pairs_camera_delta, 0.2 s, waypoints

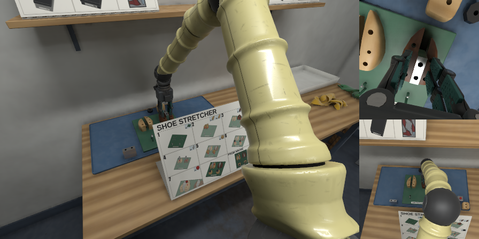R -81 -46 942, -1 78 63, 91 -26 33, 38. Base. Head -31 39. Camera 638, 0 -77 -63

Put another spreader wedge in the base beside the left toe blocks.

position x=+0 y=-2 z=-2 rotation rx=+0.1 ry=+0.0 rz=+0.0 | base forward=+0 left=+0 turn_left=+0.0
